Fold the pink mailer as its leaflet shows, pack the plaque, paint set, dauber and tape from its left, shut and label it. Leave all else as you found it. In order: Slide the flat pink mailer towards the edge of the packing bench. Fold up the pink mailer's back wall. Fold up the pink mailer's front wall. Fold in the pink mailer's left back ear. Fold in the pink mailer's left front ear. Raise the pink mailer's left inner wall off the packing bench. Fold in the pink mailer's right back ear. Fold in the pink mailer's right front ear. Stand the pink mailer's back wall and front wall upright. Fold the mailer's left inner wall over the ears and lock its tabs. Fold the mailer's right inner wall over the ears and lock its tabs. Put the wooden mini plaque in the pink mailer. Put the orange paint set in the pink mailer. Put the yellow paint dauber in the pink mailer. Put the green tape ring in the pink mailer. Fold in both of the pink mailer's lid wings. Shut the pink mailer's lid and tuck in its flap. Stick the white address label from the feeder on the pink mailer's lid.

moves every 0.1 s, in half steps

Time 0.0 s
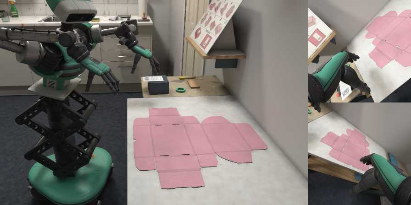C526 R451600486500600501600501490096t515488623i521606624m504606625r487607622l472604602e342549488 L490606559501600500400501510096t515512623i521394624m504394625r487393622l472396602e467570647

hold
R498492501 L498492501e501508497
R498478501e496502483 L497478499e498516494
R497462499499500498500e494496473 L497460499499500498500e493512490
R497448499e495484472 L497446499e487504487
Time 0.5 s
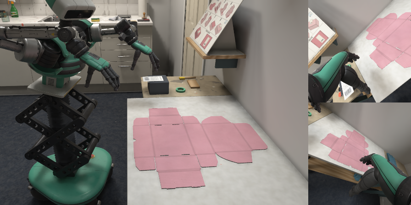C526 R451594486500600500600500491096t515488623i521606624m504606625r487607622l472604602e342549485 L490600559501600499400501510096t515512623i521394624m504394625r487393622l472396602e466572646

R496444501e499472477 L496442501e485498486
R498450501500500500500e501468480 L498452501e484492487
R500454500e500464483 L501456502e483486490
R503458501e502462484 L503458501e483484490
R503458501e504464485 L499460498e482486488
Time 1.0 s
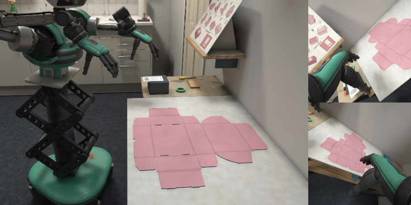C526 R451582486500600501600500491096t515488623i521606624m504606625r487607622l472604602e342540480 L490587560501600499400501510096t515512623i521394624m504394625r487393622l472396602e462570643

R502460499e504464485 L500462500e483492485
R502468499e504462488 L502470499500500500500e480498485
R503484501501500502500e503470491 L502486499e482512483
R501498502e504486495 L502500499501500502500e488518489
L503504501e496514493
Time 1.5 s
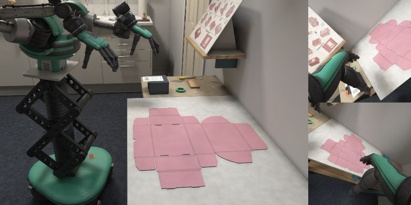C526 R451577486499600501600501490096t515488623i521606624m504606625r487607622l472604602e343533477 L490583559500600500400500510096t515512623i521394624m504394625r487393622l472396602e458571640

hold
hold
L498496501
B500499500
B499496502
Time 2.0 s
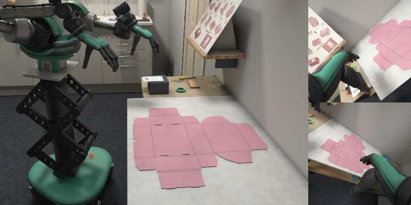C526 R451576486500600501600500491096t515488623i521606624m504606625r487607622l472604602e343533477 L490583559500600500400500510096t515512623i521394624m504394625r487393622l472396602e458571639

B499491504
B498486505
R499500496 B498481507
B497477509
B497473511
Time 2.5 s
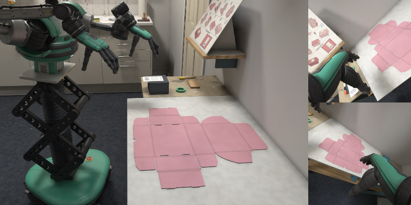C526 R452576479500600501600500493096t515488623i521606624m504606625r487607622l472604602e344533469 L489583553500600500400500507096t515512623i521394624m504394625r487393622l472396602e455571633

B497469512
B497464514
B496460515
B495457516
B495454518
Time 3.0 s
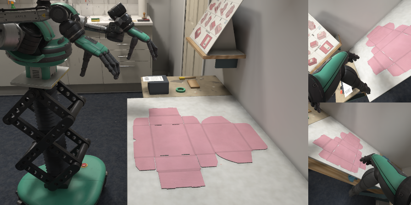C526 R454577464500600501600500498096t515488623i521606624m504606625r487607622l472604602e346533449 L487583540500600500400500502096t515512623i521394624m504394625r487393622l472396602e449571619

B495452519
B495449520
B495447520
B494445521
B494444522
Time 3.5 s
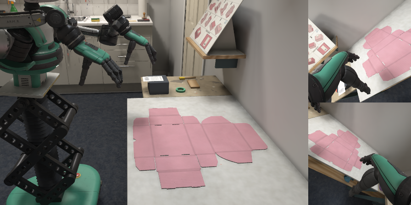C526 R458577444499600501600501505096t515488623i521606624m504606625r487607622l472604602e352533422 L486583522500600500400500495096t515512623i521394624m504394625r487393622l472396602e443571599

B494443522
B495442522
B494442522
B494443523
B494444522
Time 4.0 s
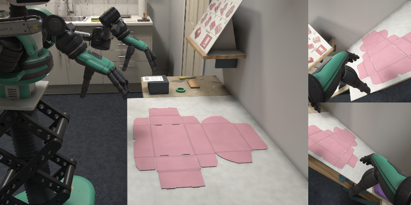C526 R464577424499600501599501513096t515488623i521606624m504606625r487607622l472604602e360533392 L486583505500600500401500488096t515512623i521394624m504394625r487393622l472396602e437571575

B495444522
B495445521
B495448520
B495450519
B495453518
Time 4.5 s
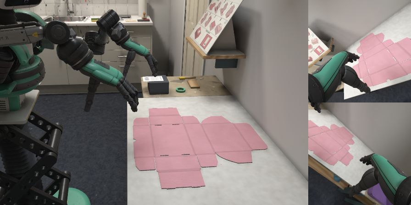C526 R472577403499600501598500521096t515488623i521606624m504606625r487607622l472604602e370533365 L488583485500600500402500480096t515512623i521394624m504394625r487393622l472396602e433571553

B495455517
B495459516
B496462515
B497466513
B497470512
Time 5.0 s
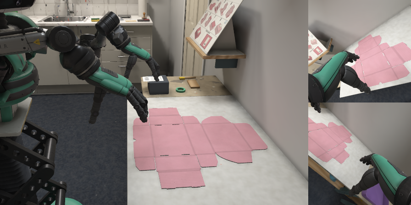C526 R478577389499600501597500526096t515488623i521606624m504606625r487607622l472604602e379533345 L490583471500600500403500474096t515512623i521394624m504394625r487393622l472396602e431571536

B497475510
B497479508
B498483506
B499488505
B499493503
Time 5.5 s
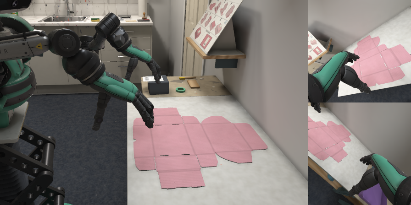C526 R482577382499600501596500528096t515488623i521606624m504606625r487607622l472604602e384533335 L491583465500600500404500472096t515512623i521394624m504394625r487393622l472396602e431571528

hold
hold
hold
hold
hold
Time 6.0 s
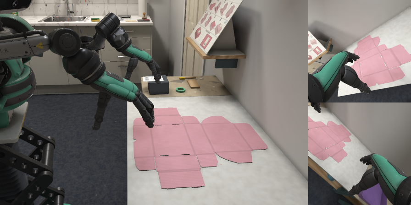C526 R482576383499600501596500528096t515488623i521606624m504606625r487607622l472604602e384533335 L490583466500600500404500472096t515512623i521394624m504394625r487393622l472396602e431571528

hold
L504502507
L520514525498504504500
L544534557494510509500e485532527
L567558599491514511500e473552542
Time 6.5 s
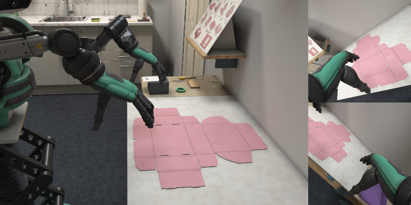C526 R481576382499600501596500528096t515488623i521606624m504606625r487607622l472604602e384533335 L496587473496600498403496477096t515512623i521394624m504394625r487393622l472396602e429573530

L580584639491516508500e460564556
L579604674493516504500e449566564
L563618696497514502500e441566562
L541620699502512499500e437558557
L517608679508510497500e443548548
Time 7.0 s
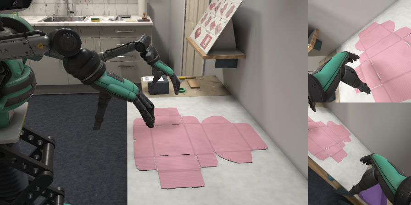C526 R482576383499600501596500528096t515488623i521606624m504606625r487607622l472604602e384533335 L512611513491599495401491488096t515512623i521394624m504394625r487393622l472396602e417589544

L504582638509506496500e454534536
L499548580e472520519
L499516530
L499502506502500499500
hold
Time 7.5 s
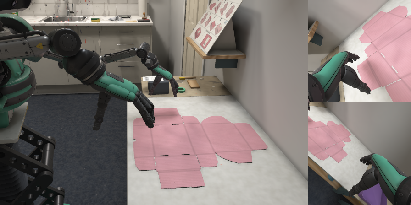C526 R482576383499600501596500528096t515488623i521606624m504606625r487607622l472604602e384533335 L512623532493600499401493491096t515512623i521394624m504394625r487393622l472396602e411593549

hold
R529532529498504501500 L519532504
R557566556499506503500 L539566505
R575590572499508503500 L551588504
R577590571499508503500 L547582502
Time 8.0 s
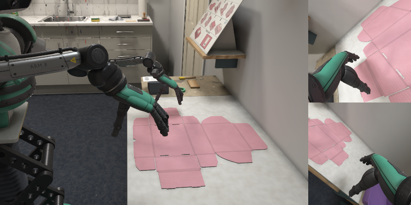C526 R493589393497600500597503524096t515488623i521606624m504606625r487607622l472604602e400537333 L520636533492600499401492491096t515512623i521394624m504394625r487393622l472396602e415593544

R574588573498510501500 L527552501
R570584571500510500500 L509520499
R570584571500510500500e608658552
R573586572498510501500e593636570
R574586573498510501500
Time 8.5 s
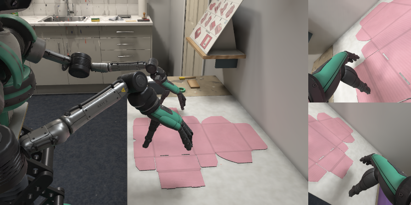C526 R511611411495600500599505516096t515488623i521606624m504606625r487607622l472604602e430572342 L522640533493600499401493491096t515512623i521394624m504394625r487393622l472396602e417593540

R573588572498510501500
R572588570497508499500
R571590566497508499500
R568596551
R561600533499504498500
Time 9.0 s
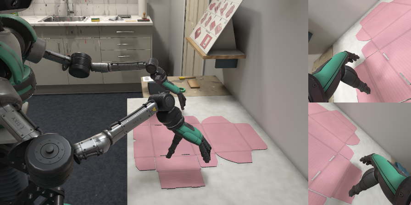C526 R529634426493600499599507510096t515488623i521606624m504606625r487607622l472604602e444590364 L522640533493600499401493491096t515512623i521394624m504394625r487393622l472396602e417593540

R537568516
R513528505
hold
hold
hold
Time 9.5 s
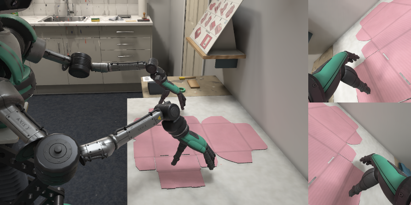C526 R532640427493600499599507509096t515488623i521606624m504606625r487607622l472604602e446594369 L522640533493600499401493491096t515512623i521394624m504394625r487393622l472396602e417593540

R502500499
R502508499 L500508500
R499522498 L498522501
R494534499 L497534499
R496538501 L497536499
